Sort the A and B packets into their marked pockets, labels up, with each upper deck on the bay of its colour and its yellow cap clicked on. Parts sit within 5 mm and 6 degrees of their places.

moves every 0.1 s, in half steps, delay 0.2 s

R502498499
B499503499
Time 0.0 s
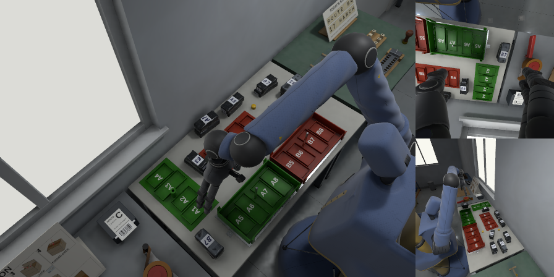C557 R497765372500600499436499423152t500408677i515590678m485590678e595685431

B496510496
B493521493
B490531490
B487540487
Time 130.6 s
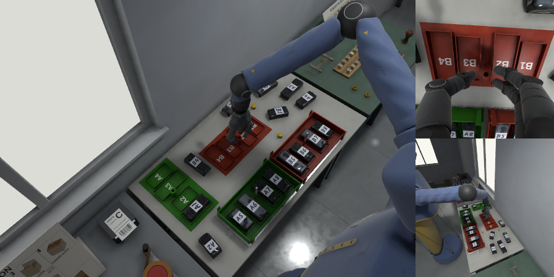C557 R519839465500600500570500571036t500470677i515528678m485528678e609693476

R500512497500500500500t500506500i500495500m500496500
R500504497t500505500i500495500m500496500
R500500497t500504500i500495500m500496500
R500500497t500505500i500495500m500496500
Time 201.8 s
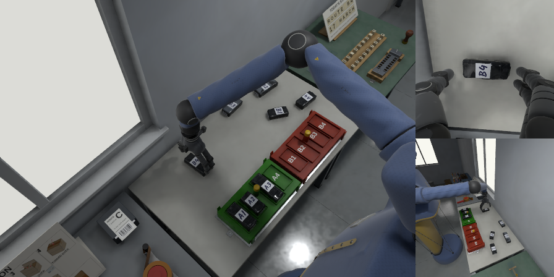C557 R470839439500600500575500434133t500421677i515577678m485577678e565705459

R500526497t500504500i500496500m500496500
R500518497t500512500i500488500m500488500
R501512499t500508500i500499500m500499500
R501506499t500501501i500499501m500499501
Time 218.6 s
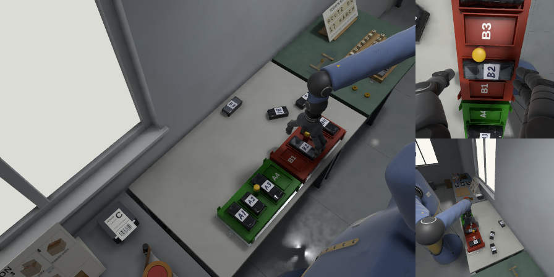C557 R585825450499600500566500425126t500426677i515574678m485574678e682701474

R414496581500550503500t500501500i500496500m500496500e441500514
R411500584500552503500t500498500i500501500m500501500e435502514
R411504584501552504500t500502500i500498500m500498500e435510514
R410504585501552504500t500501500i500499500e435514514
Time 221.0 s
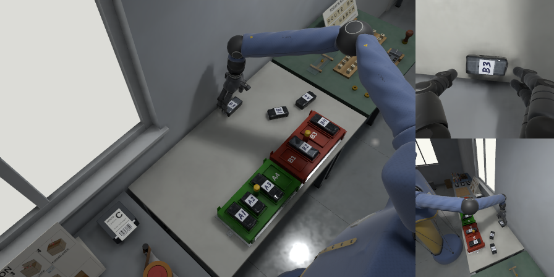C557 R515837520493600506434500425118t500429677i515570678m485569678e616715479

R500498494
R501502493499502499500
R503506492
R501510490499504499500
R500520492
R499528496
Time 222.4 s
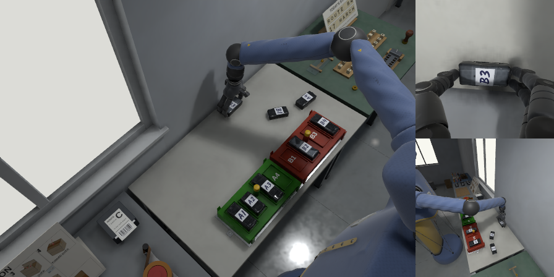C557 R515848519495600505432500427110t500433677i515565678m485565678e613720478

R504490496500498500500t500509500i500492500m500492500
R511480491500494500500
R532468479500484500500t500509500i500492500m500492500
R554460466500474500500t500510500
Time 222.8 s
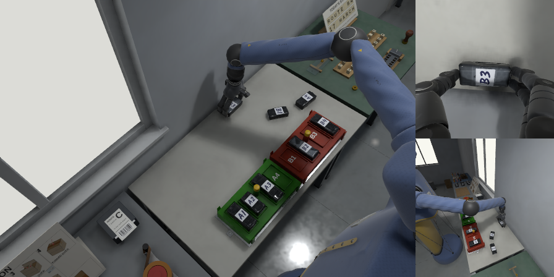C557 R515848519495600505432500427106t500436677i515564678m485564679e613720478

R578454453500464500500
R590450443499458499500e599460508
R597448439499454499500e599458503
R595448439499452499500e603462498
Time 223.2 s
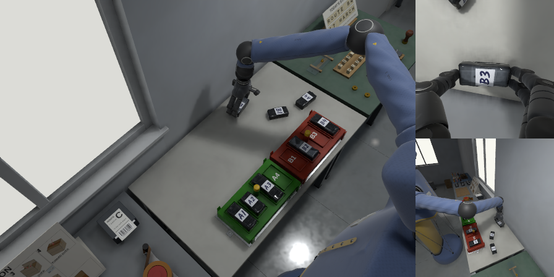C557 R526840512494600505447500415105t500436677i515564678m485564678e628714481

R597448439499452499500e603466493
R599450438499452499500e605472488
R599450438497452497500e603474484
R597448439497452497500e602476480
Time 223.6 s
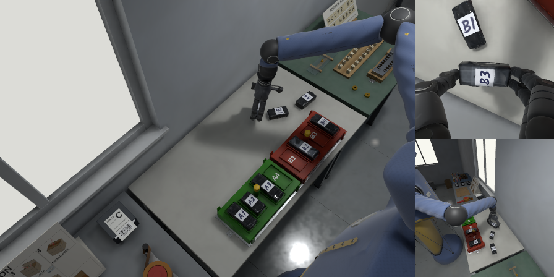C557 R550828497492600503484501401105t500436677i515564678m485564678e659703479

R597452439497452497500e603482476
R597450439499452499500e602488471
R599454438499452499500e598494467
R597456439497452497500e602496463
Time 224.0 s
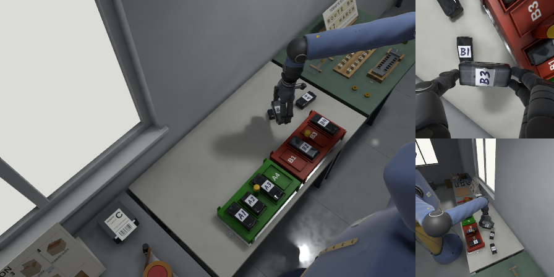C557 R571818484492600500521501402105t500436677i515564678m485564678e682698474

R599464438497452497500e600504459
R593476440497454497500
R579492449499460499500
R562510460499470499500
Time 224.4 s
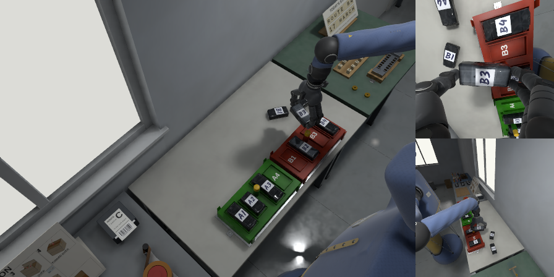C557 R593810471493600497554501416105t500436677i515564678m485564678e704699465

R540530474499480499500
R521548484500488497500
R508564491e496516504
R501570496499500499500e493516507
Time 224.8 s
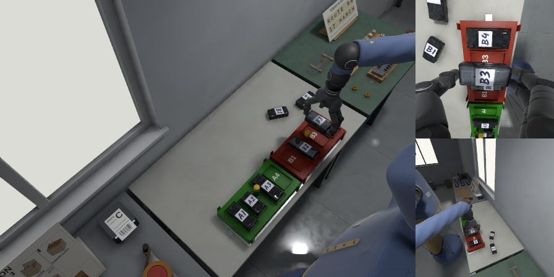C557 R605814464494600495571501429105t500436677i515564678m485564678e713704461

R500552497
R501530496
R501510496
hold
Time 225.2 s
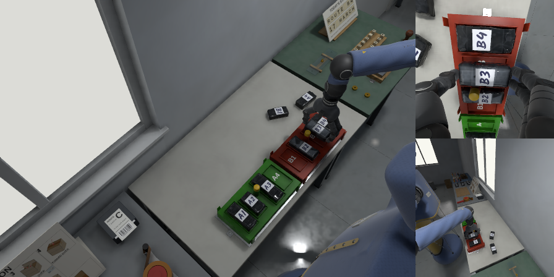C557 R605828463495600495571500430105t500436677i515564678m485564678e710706462

hold
hold
hold
hold
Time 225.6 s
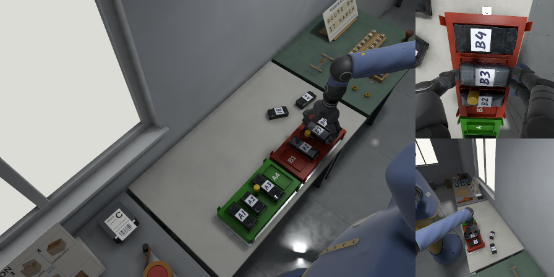C557 R606829463495600495571500430105t500436677i515564678m485564678e710707462

hold
R496500499500498500500
R494502500
R497504500
R499506499
R499506499
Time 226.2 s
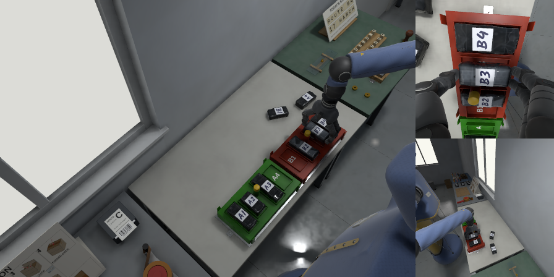C557 R605829463495600495572500430105t500436677i515564678m485564678e709707463

R500506497
R500506497
R500506497
R500506497
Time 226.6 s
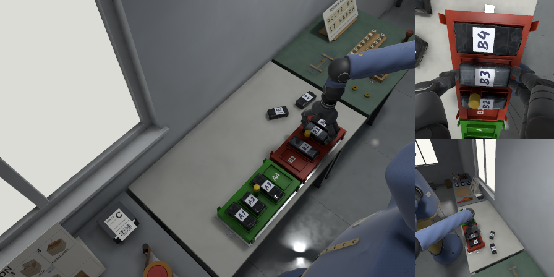C557 R605832464495600495572500430105t500436677i515564678m485564678e709708463

R500506497t500507500i500494500m500494500
Rt500502500i500498500m500498500
Rt500499500i500501500m500501500
Rt500498500i500502500m500502500
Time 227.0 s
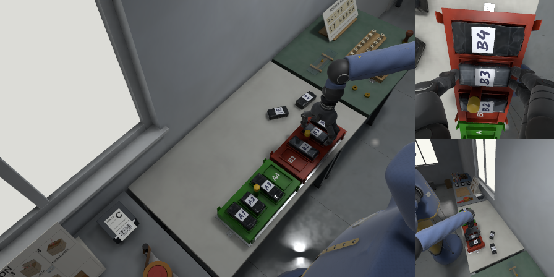C557 R605834464495600495572500430106t500435677i515564678m485564678e708708464

Ri500502500m500502500
Ri500502500
hold
hold
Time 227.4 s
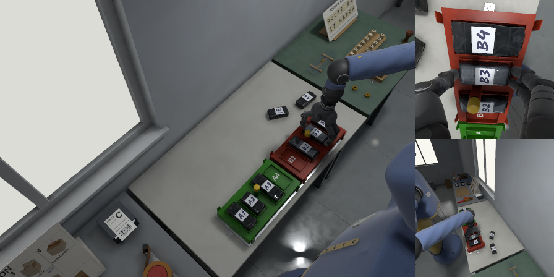C557 R605834464495600495572500430110t500433677i515566678m485566678e708708464

Rt500499500
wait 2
R500486497t500499500m500501500
R500472497501498501500
R500462500503496500500
R500460506501494499500
R499466524500482497500e496486501
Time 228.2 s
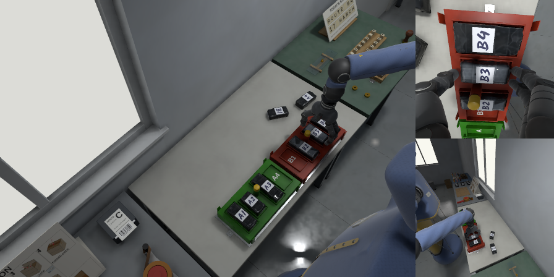C557 R605831464494600495572501431112t500432677i515566678m485566678e710708463

R499476547500466497500e489486506
R499488572501448499500e480486509
R502496592504436499500e479488510
R500502599504430499500e472490514
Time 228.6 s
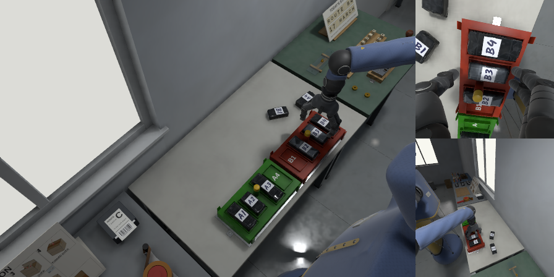C557 R605824472497600495585500447112t500432677i515567678m485566678e707704464

R502506600504428499500e463492517
R500510602506428500500e463496517
R500514605506426500500e463494517
R500518602507426501500
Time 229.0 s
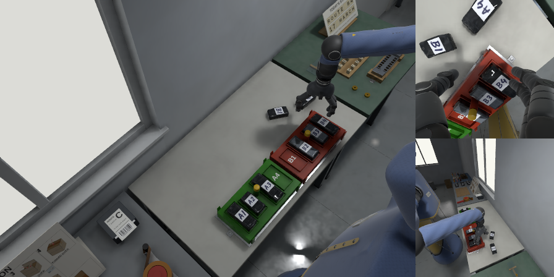C557 R606826494500600496600500497112t500432677i515567678m485566678e700701467

R500522599507428501500
R502526586507438501500
R500526562506454500500
R502524535504472501500
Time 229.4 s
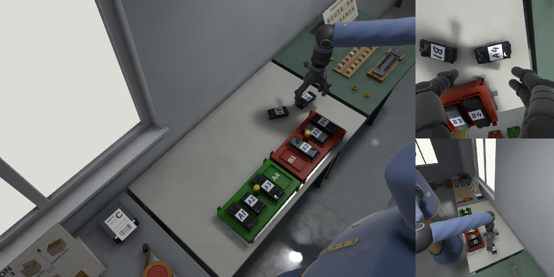C557 R606831517500600498587501550112t500432677i515567678m485567678e691701471

R499516513503488500500
R500506503
R500500497
hold
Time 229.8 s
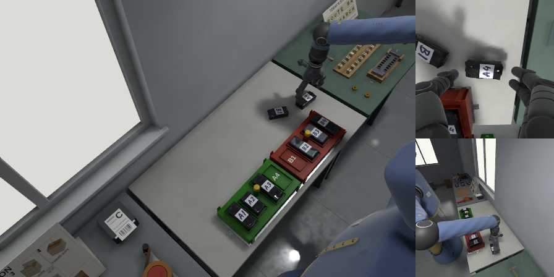C557 R606836525500600500576500565112t500432677i515567678m485567678e688702472

hold
hold
R500498494
R500502492501502501500
R501506490501504501500
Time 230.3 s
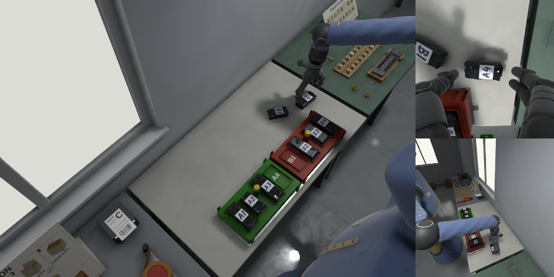C557 R606836525500600500576500565112t500432677i515567678m485567678e689702472

R503512492500504500500
R501522493
R497530494500502500500e496532504
R497530497
